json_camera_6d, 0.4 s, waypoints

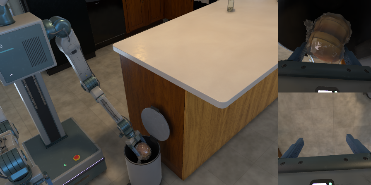R -378 382 851, 9 79 60, 77 -43 46, 110. L 19 380 1555, 57 79 23, 51 -56 65, 86. Camera 1590, -9 -79 -60
{"right": {"position": [-0.378, 0.382, 0.851], "rotation": [-0.627, -0.423, 0.654, 0.774, -0.435, 0.461], "gripper": 0.110}, "left": {"position": [0.019, 0.380, 1.555], "rotation": [-0.646, 0.253, 0.720, 0.512, -0.556, 0.655], "gripper": 0.086}}

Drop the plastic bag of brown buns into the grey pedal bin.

{"right": {"position": [-0.378, 0.382, 0.851], "rotation": [-0.627, -0.423, 0.654, 0.774, -0.435, 0.460], "gripper": 0.110}, "left": {"position": [0.020, 0.389, 1.562], "rotation": [-0.647, 0.253, 0.719, 0.511, -0.556, 0.656], "gripper": 0.110}}
